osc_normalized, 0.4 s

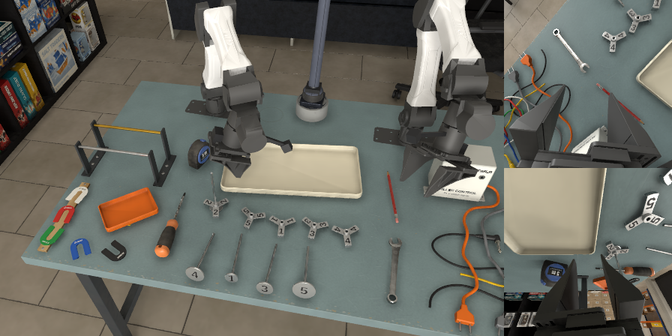R 368 -126 77, 10 -34 -93, 92 39 -4, 43. L 374 295 133, 46 -17 -87, -73 -63 -27, 75. Camera 1097 144 855, -67 -22 -71, -27 96 -3

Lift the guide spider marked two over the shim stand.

[0.194, -0.029, -0.204, -0.289, -0.231, 0.542, -0.15, 0.000, 0.000, 0.000, 0.000, 0.000, 0.000, -1.00]
